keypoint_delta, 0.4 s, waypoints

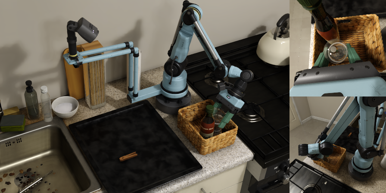R 318 1298 1422, -51 79 -36, -58 0 82, 55. Camera 1383, 2 64 77, 100 -2 0

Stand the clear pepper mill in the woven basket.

R499501500509500487491500513
